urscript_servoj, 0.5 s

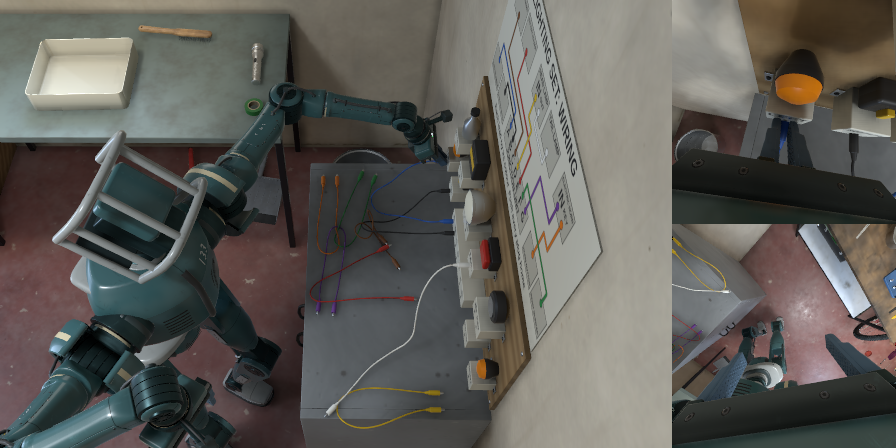R joints 160 49 -118 100 -42 111 -131, 321 -252 1340, 0 0 -100, 0 -100 0, 110. L joints 104 97 -110 76 85 -50 8, 408 716 1013, 50 25 -83, 45 -89 0, 11. Torso joints 451. Base. Camera 671 -365 2421, -26 46 -85, 88 47 -1
servoj([2.8010, 0.8531, -2.0594, 1.7507, -0.7352, 1.9297, -2.2872]) # right
rq_move(0) # right
servoj([1.8139, 1.6947, -1.9126, 1.3278, 1.4879, -0.8717, 0.1407]) # left
rq_move(230) # left
set_torso([0.451])
set_base([0.000, 0.000, 0.0000])

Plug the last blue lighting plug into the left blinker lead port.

servoj([1.8095, 1.7157, -1.9070, 1.3570, 1.4707, -0.8481, 0.1516]) # left
rq_move(195) # left
set_base([0.000, 0.000, -0.0006])
